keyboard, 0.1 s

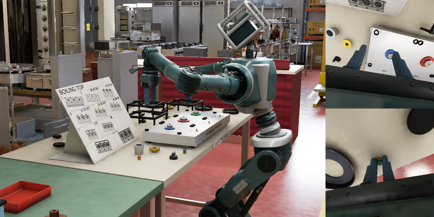R 165 526 2950, 0 100 0, -78 0 63, 13. L -54 350 2067, 0 100 0, 40 0 92, 60. Base. Camera 1362, 0 18 98, 100 0 0

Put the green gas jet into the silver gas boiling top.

R> r15 s4 q2 x3
